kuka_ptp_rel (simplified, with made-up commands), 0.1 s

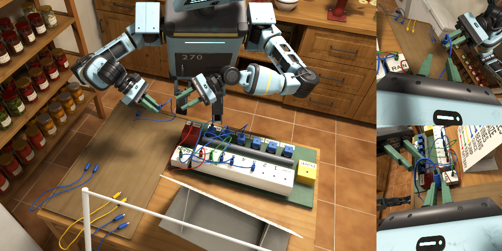R joints 77 56 -32 116 -79 72 -23, 491 -191 230, 25 75 -61, 95 -31 1, 13. L joints 103 29 -76 120 -126 39 56, 464 -96 239, 33 -87 -37, -81 -46 37, 34. Torso joints 419. Base. Camera 1311 -75 1023, -68 0 -73, 0 100 1

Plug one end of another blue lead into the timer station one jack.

R: PTP_REL {A1 -0.15, A2 -0.06, A3 -0.04, A4 0.13, A5 -0.28, A6 -0.31, A7 0.18}
R: GRIP(0.0)
L: PTP_REL {A1 -2.28, A2 -1.06, A3 1.27, A4 -0.58, A5 -2.33, A6 -0.82, A7 1.88}
